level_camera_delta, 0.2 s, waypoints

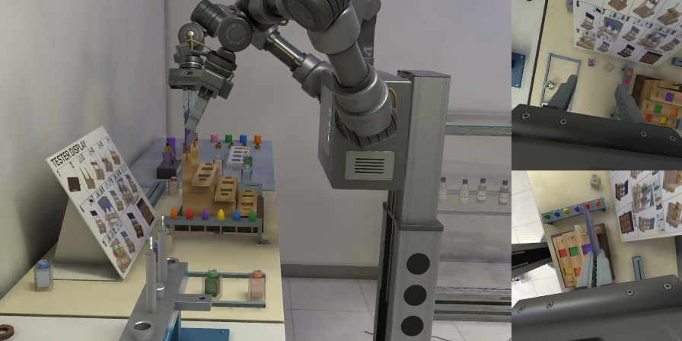R -176 225 1553, 0 94 -34, -100 0 1, 3. L -132 196 1239, -42 91 0, 1 0 100, 62. Base. Camera 529, 1 24 97, 100 -2 0

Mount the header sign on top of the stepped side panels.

R501504498500500500497 L499500501500500500500 B500500500
